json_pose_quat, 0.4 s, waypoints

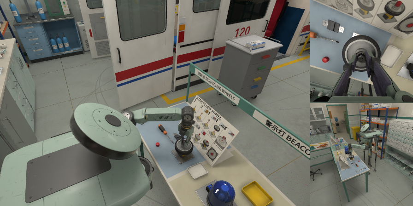R 611 169 138, 2 1 -100, 35 -94 0, 25. Base. Camera 90 -476 1102, 34 71 -62, 90 -44 -1
{"arm": {"position": [0.611, 0.169, 0.138], "rotation": [0.002, -0.984, -0.178, -0.009], "gripper": 0.025}, "base": [0.000, 0.000, 0.000]}

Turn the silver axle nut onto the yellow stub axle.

{"arm": {"position": [0.610, 0.169, 0.138], "rotation": [0.001, -0.925, -0.381, 0.002]}}
